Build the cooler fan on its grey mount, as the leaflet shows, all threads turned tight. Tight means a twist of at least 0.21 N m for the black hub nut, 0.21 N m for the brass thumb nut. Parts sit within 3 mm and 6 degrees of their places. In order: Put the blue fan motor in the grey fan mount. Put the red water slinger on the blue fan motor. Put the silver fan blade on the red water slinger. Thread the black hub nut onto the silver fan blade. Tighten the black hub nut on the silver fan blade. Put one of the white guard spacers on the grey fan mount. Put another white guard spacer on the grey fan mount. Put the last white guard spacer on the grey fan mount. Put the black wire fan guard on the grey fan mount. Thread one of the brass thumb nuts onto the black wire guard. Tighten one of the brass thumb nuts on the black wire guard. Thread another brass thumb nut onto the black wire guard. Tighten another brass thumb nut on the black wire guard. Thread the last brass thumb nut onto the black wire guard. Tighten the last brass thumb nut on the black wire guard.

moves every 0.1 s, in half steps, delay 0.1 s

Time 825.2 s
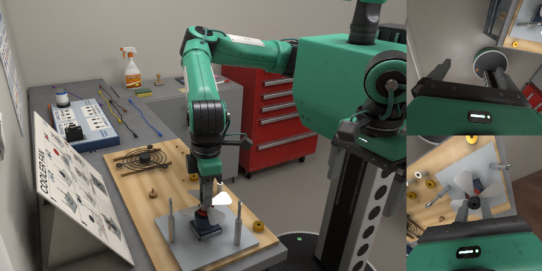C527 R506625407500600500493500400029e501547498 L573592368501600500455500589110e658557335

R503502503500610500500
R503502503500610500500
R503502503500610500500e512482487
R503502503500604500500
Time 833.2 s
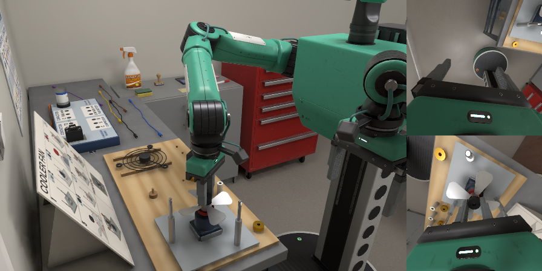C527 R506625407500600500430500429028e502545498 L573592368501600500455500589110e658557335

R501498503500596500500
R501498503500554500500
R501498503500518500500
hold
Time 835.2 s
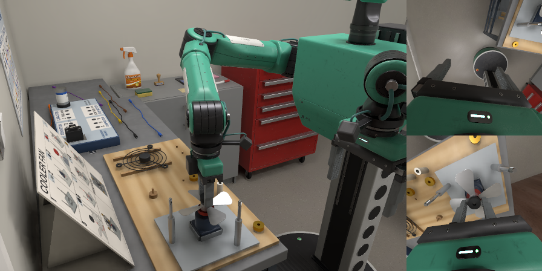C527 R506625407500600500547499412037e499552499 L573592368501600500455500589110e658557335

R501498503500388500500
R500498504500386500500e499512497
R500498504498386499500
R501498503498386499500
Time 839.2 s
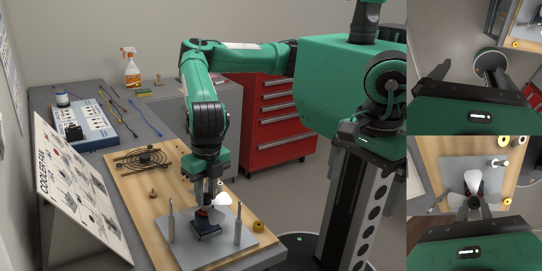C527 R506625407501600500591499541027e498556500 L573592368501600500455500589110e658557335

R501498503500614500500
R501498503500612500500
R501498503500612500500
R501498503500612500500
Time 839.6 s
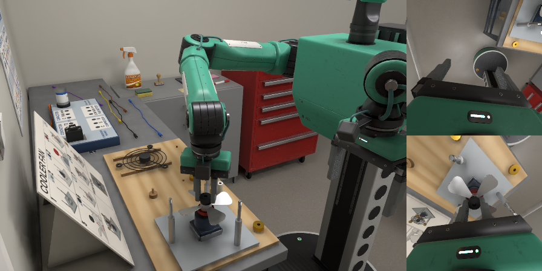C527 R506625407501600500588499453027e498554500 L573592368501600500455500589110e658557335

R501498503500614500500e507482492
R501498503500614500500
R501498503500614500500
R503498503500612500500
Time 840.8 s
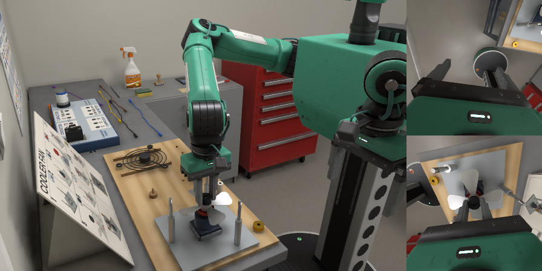C527 R506626407500600499406500465027e503542497 L573592368501600500455500589110e658557335

hold
hold
R501498503501500498510
hold
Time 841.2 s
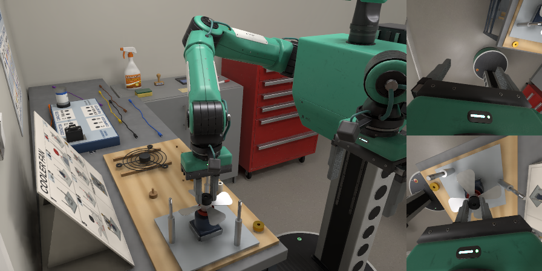C527 R506626407500600500406500466037e503542497 L573592368501600500455500589110e658557335

hold
hold
R503498503500482500500
R501498503499440502500
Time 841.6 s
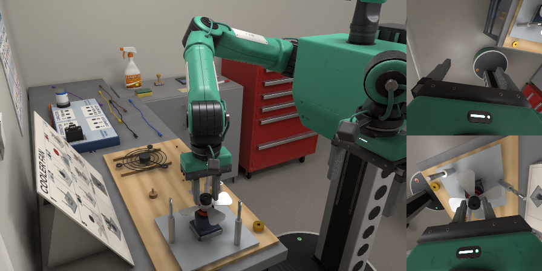C527 R506626407501600500408501462037e503543497 L573592368501600500455500589110e658557335

R500498504499404502500
R500498504500390500500
R501498503498388499500
R499498502498388499500
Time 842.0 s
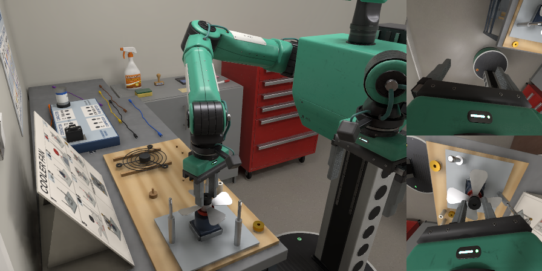C527 R506625407500600500449500414037e501547498 L573592368501600500455500589110e658557335

R501498503500388500500
R501498503499386502500
R501500503500386500500
R500498504500388500500
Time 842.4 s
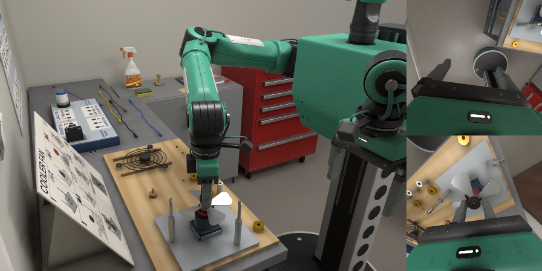C527 R506625407501600500538500408037e499551499 L573592368501600500455500589110e658557335

R500498504498388499500
R501498503498388499500
R501498503500388500500
R501498503499388502500
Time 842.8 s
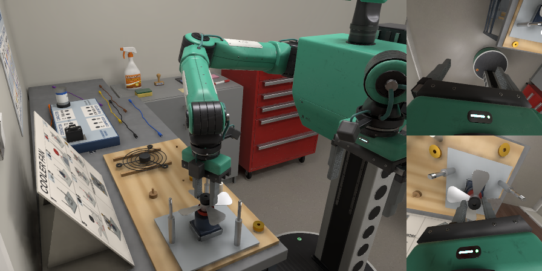C527 R506625407501600500590499456037e498555499 L573592368501600500455500589110e658557335

R501498503498386499500e499512497
R500498504498386499500
R501498503500388500500
R501498503500388500500
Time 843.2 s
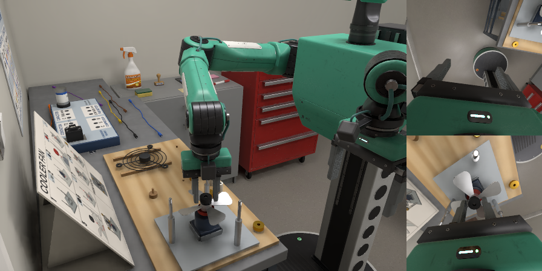C527 R506625407501600500593500536037e498557500 L573592368501600500455500589110e658557335

R501498503500388500500
R500498504498388499500
R501498503498388499500
R501498503500388500500
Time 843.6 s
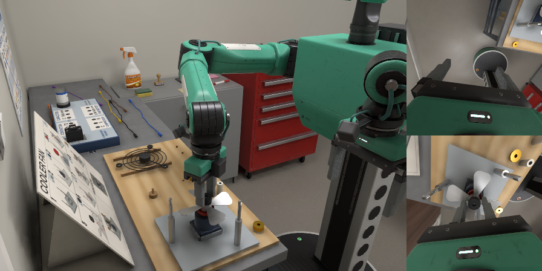C527 R506625407501600500537500593037e497560501 L573592368501600500455500589110e658557335

R502498501500388500500
R501500503500386500500
R501500503500388500500e502506496
R501498503498388499500
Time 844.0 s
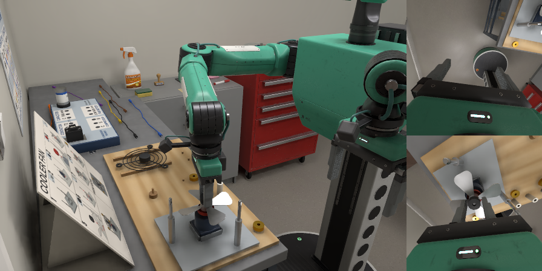C527 R506626407501600500448500586037e497562500 L573592368501600500455500589110e658557335

R501496503498388499500
R500498504499386502500
R501498503499404502500
R501498503500446500500
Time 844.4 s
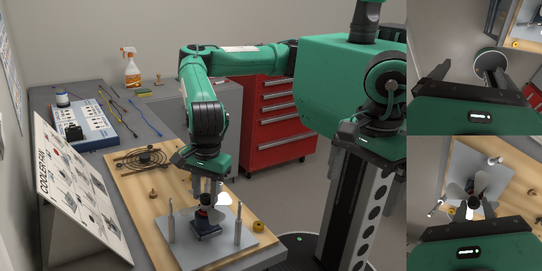C527 R506625407500600500405500531037e497563501 L573592368501600500455500589110e658557335

R501498503
hold
R503498503500502500463
hold
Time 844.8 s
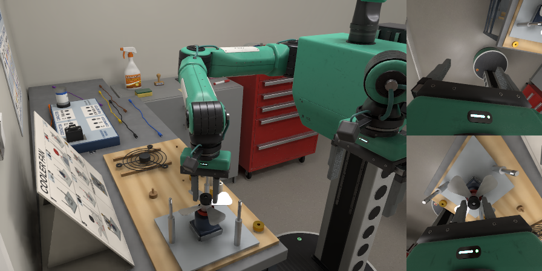C527 R506625407501600500401501517037e497563501 L573592368501600500455500589110e658557335

R501498503
hold
R501498503500516500500
R501498503500558500500
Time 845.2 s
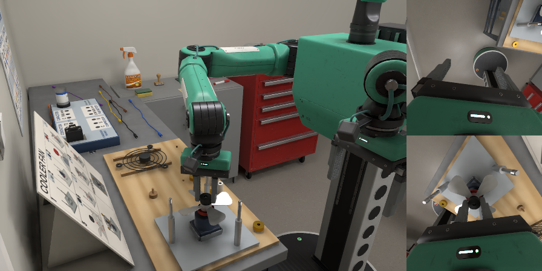C527 R506625407501600500402501518029e497563500 L573592368501600500455500589110e658557335

R501498503500596500500
R501498503500610500500
R501498503500612500500e503488497
R500498504500614500500
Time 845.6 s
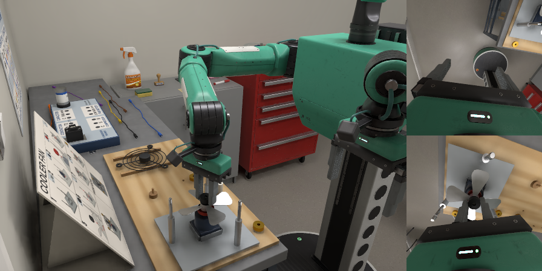C527 R506625407501600500443501582029e497561500 L573592368501600500455500589110e658557335

R500498504500614500500
R500498504500612500500
R501498503500612500500
R501498503500614500500
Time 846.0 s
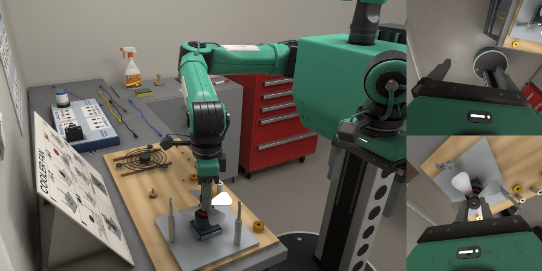C527 R506625407500600499511501599029e497560500 L573592368501600500455500589110e658557335

R501498503500612500500
R500498504501612498500
R500498504501612498500e504486495
R500498504501614498500
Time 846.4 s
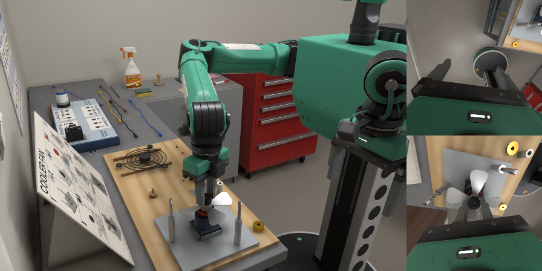C527 R506625407500600499580500559029e497557500 L573592368501600500455500589110e658557335

R501498503502612501500
R501498503502612501500
R501498503501612498500
R501498503501612498500
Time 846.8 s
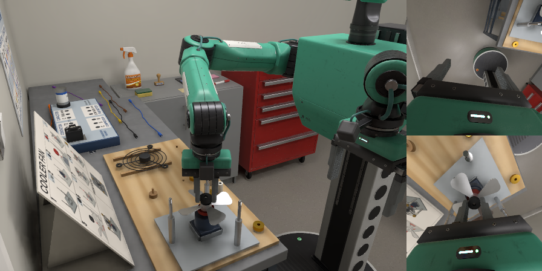C527 R506626407500600500598500482029e498555500 L573592368501600500455500589110e658557335

R503498503500614500500
R503498503500614500500
R501498503501612498500
R501498503501612498500e507484492
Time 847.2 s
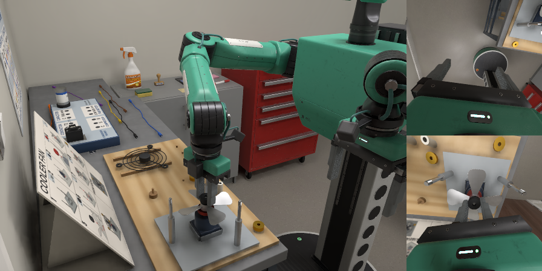C527 R506626407500600500544500410029e499552499 L573592368501600500455500589110e658557335

R501498503500612500500
R501498503500612500500
R501498503500612500500
R503498503500614500500
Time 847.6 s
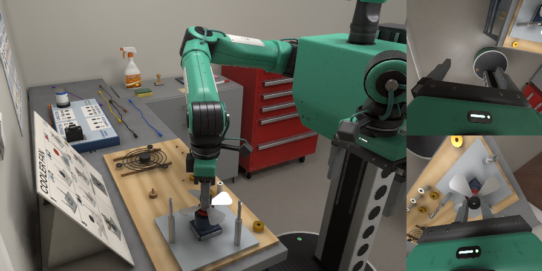C527 R506626407501600500465500406029e500548498 L573592368501600500455500589110e658557335

R503498503500614500500
R504498502500614500500
R502498501500594500500
R501498503500552500500
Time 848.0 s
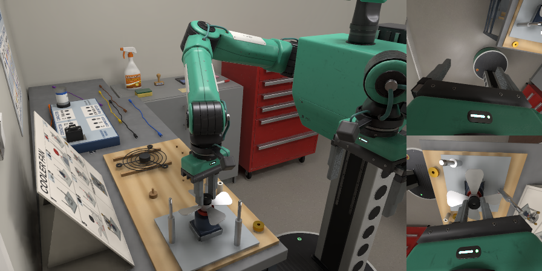C527 R506626407500600500412500452029e502544497 L573592368501600500455500589110e658557335

R501498503500518500500
hold
hold
R501498503500498500510
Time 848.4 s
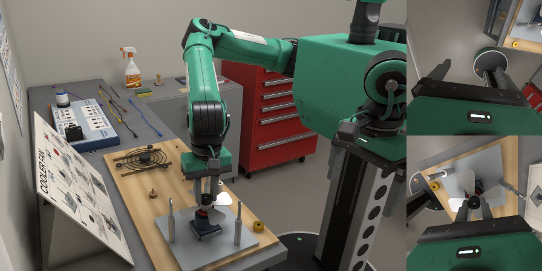C527 R506626407500600500406500466029e502543497 L573592368501600500455500589110e658557335

R501498503500498500508
hold
hold
R501498503500484500500
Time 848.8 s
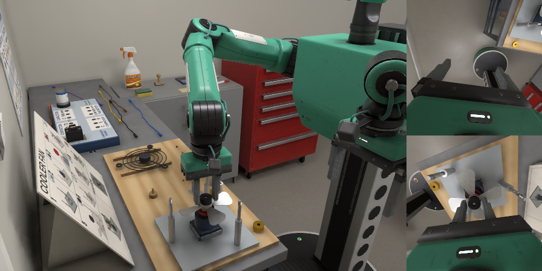C527 R506626407500600500406500465037e502544497 L573592368501600500455500589110e658557335

R501498503500444500500
R501498503500410500500
R501498503500396500500
R500498504500392500500
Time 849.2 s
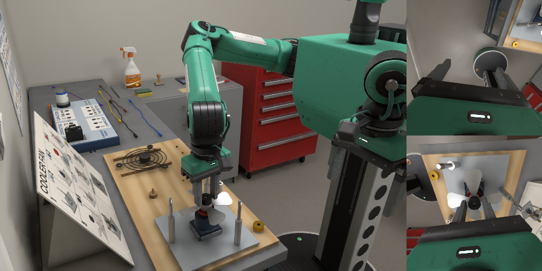C527 R506626407500600500438500421037e501547498 L573592368501600500455500589110e658557335

R500498504498390499500
R500498504498392499500
R501500503500392500500e499514497
R502498501499392502500
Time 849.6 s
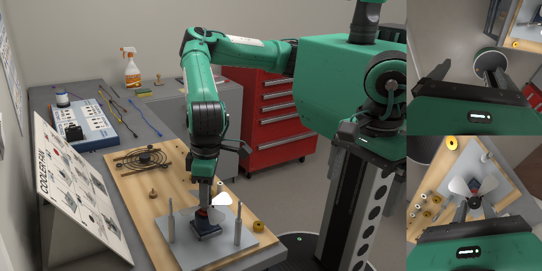C527 R506626407501600500513500401037e499551499 L573592368501600500455500589110e658557335

R502498501497392501500
R501498503498392499500
R500498504500392500500
R500498504500392500500
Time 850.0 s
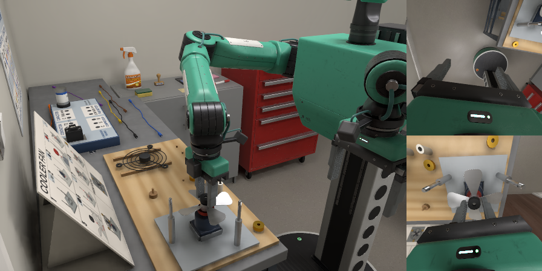C527 R506626407501600500580499440037e499554499 L573592368501600500455500589110e658557335

R501498503500392500500
R501498503498392499500
R501500503498392499500
R500498504500392500500
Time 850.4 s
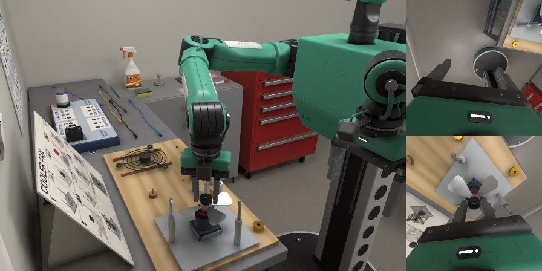C527 R506626407501600500600499505037e498557500 L573592368501600500455500589110e658557335

R501498503499394502500
R501498503498392499500
R501498503500392500500
R501498503500390500500e502508496
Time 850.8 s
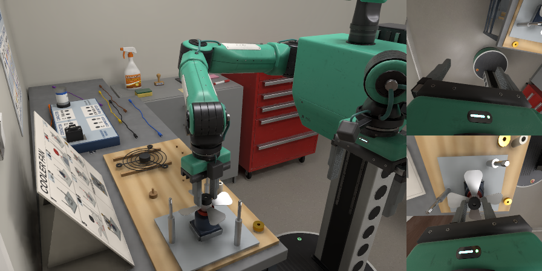C527 R506626407501600500560500580037e497560500 L573592368501600500455500589110e658557335

R501498503500392500500
R501498503500408500500
R501498503498450499500
R501498503498484499500
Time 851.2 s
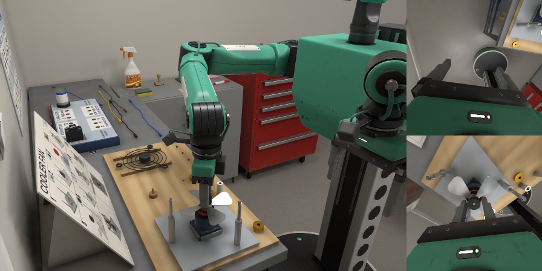C527 R506626407500600500504500600037e497561500 L573592368501600500455500589110e658557335

R501498503500498500500
R501498503500500500463
hold
hold
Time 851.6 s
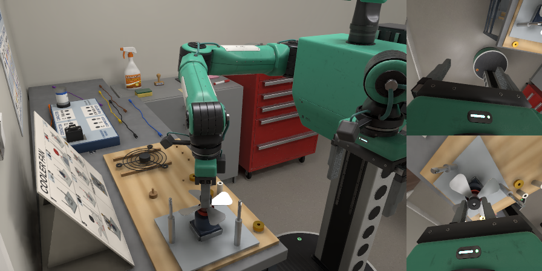C527 R506626407501600500501500600027e497561500 L573592368501600500455500589110e658557335

hold
R501498503500518500500
R501498503500560500500
R501498503500596500500
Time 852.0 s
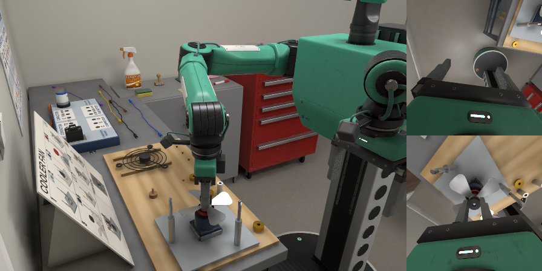C527 R506626407501600500520500598027e497560500 L573592368501600500455500589110e658557335

R501498503500612500500
R501498503502614501500e506488491
R501498503502614501500
R501498503500614500500
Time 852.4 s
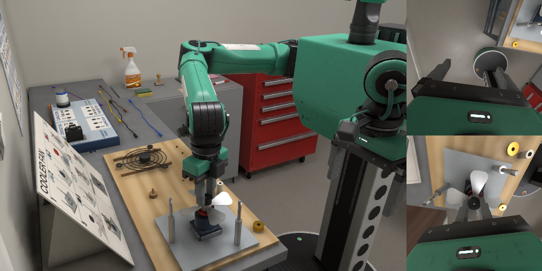C527 R506626407500600500580500561027e498558500 L573592368501600500455500589110e658557335

R501498503500614500500
R501498503500614500500
R501498503500614500500e506486491
R501498503500616500500
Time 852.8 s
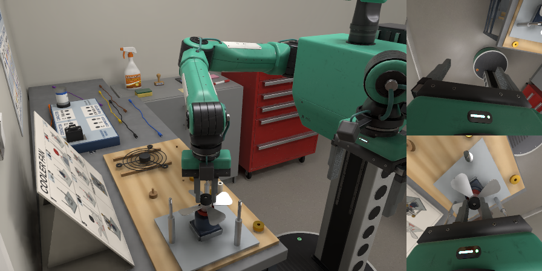C527 R506626407500600500598499482027e498555500 L573592368501600500455500589110e658557335

R501498503500614500500
R501498503500604500500
R501498503500580500500
R499498502500558500500
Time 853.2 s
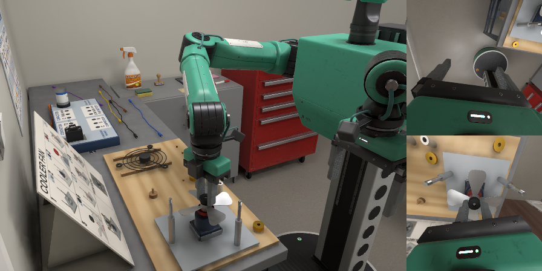C527 R506626407500600500557499418027e499553499 L573592368501600500455500589110e658557335

R499498502500548500500
R500498504500548500500
R500498504500548500500
R500498504500548500500
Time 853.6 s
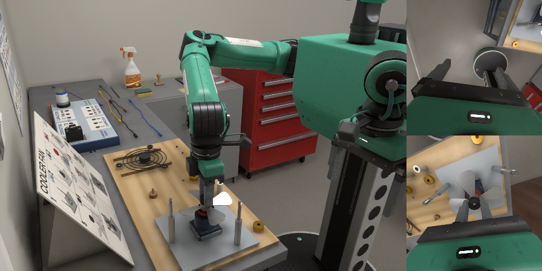C527 R506626407500600499520499402027e499551499 L573592368501600500455500589110e658557335

R501498503500548500500
R501498503500548500500e506492491
R501498503500548500500
R501498503500542500500
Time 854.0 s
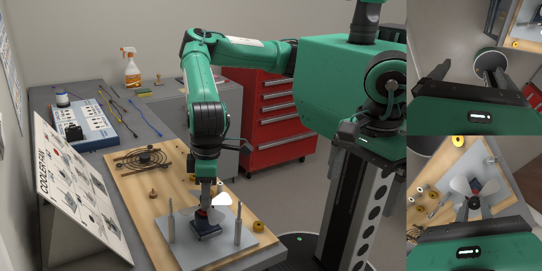C527 R506626407500600499489499401027e500549499 L573592368501600500455500589110e658557335

R501498503500498500500
hold
hold
hold
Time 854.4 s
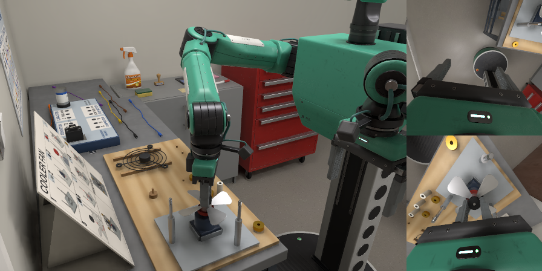C527 R506626407500600499485499401027e500549499 L573592368501600500455500589110e658557335

hold
R501498503500512500500
R501498503500526500500
R501498503500532500500
R501498503500532500500
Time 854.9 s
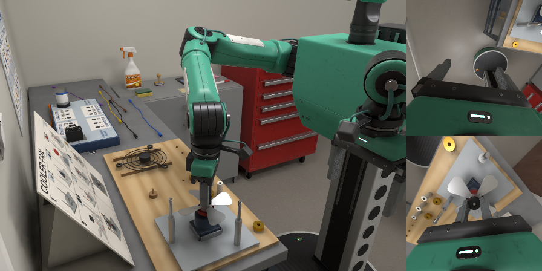C527 R506626407500600499475499403027e500549499 L573592368501600500455500589110e658557335

R501498503500522500500
hold
hold
R501498503500504500517
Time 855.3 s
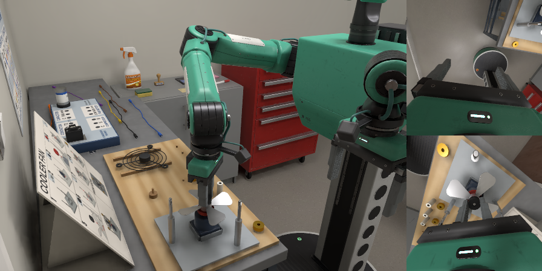C527 R506626407500600499464499407027e500548499 L573592368501600500455500589110e658557335

hold
hold
hold
R500494504
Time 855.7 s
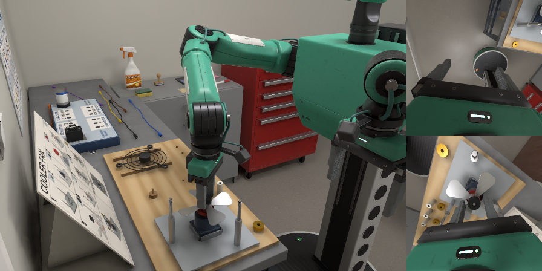C527 R506626407500600499463500407044e500548498 L573592368501600500455500589110e658557335

R502480505
R503462508498494499500
R505448513498476499500
R506446522500454500500
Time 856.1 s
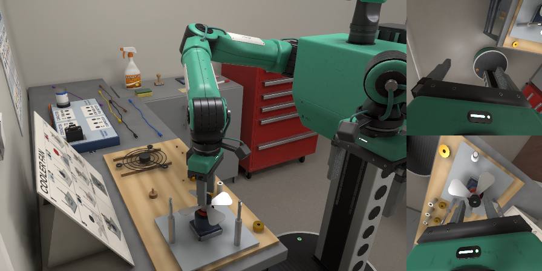C527 R506619408500600499469499405044e500545501 L573592368501600500455500589110e658557335

R507454531500432500500
R507466535499416502497
R509476541499410502500
R512482546500408500500
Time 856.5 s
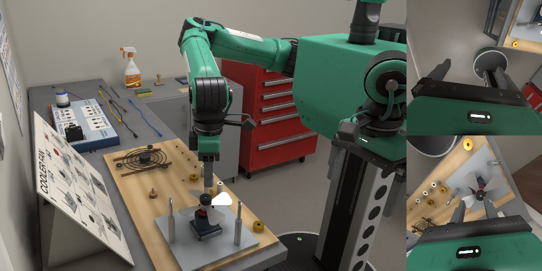C527 R507612413500600499517499401041e497543508 L573592368501600500455500589110e658557335

R514488551500408500500
R514494555500408500500
R514496555500408500500
R515498554500408500500e486506544
